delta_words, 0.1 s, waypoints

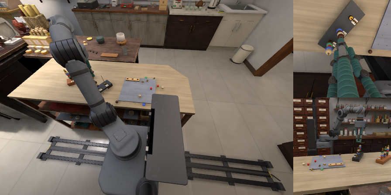R -406 475 555, 0 100 1, 72 0 70, 23. Camera 661, 0 81 59, 100 0 0

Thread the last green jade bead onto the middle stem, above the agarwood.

R down 30 tipaway 0 close 10
